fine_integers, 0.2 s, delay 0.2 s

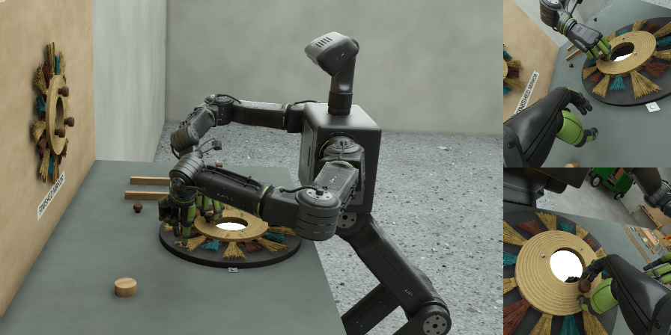R 369 45 902, 0 0 -100, -60 80 0, 34, tips 15 23 124, 24 72 125, 6 72 125, -10 40 66, -21 39 59. L 431 277 943, 0 0 -100, -26 96 0, 34, tips 15 -22 125, 24 -71 125, 6 -71 125, -10 -40 66, -21 -39 60. Base. Camera 382 1677 1580, -7 -95 -31, -100 6 6
36863,4510,90166,-9892,29800,-28,3402,1456,2256,12375,2422,7159,12515,637,7155,12469,-968,4026,6589,-2142,3885,5940,43134,27717,94258,4194,-31095,44,3391,1487,-2223,12469,2356,-7125,12521,645,-7102,12536,-978,-4006,6604,-2140,-3913,5967,0,0,0

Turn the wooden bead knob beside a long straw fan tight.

36917,4672,90208,-22139,22257,-63,3405,1471,2255,12377,2418,7193,12517,588,7229,12473,-970,4030,6606,-2121,3886,5942,43145,27736,94248,4195,-31091,42,3396,1503,-2228,12471,2377,-7071,12523,649,-7121,12542,-980,-4006,6613,-2119,-3918,5996,2,3,0
